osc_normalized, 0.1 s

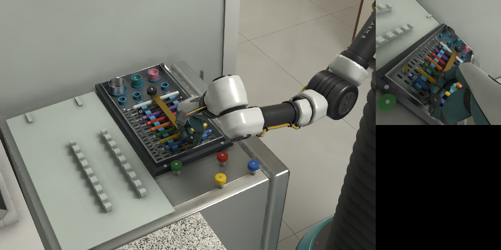R 553 -308 53, 0 -3 -100, 4 -100 3, 19, tips 14 28 124, 24 61 125, 6 63 125, -10 43 56, -22 41 51. Base. Camera 1054 452 901, -41 -63 -67, -83 55 -1

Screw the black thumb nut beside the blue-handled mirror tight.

[0.000, -0.002, 0.002, 0.000, -0.008, 0.305, 0.50, 0.000, 0.000, 0.000, 0.000, 0.000, 0.000, 0.000, 0.000, 0.000, 0.000, 0.000, 0.000, 0.000, 0.000, 0.000, 0.000, 0.000, 0.000]
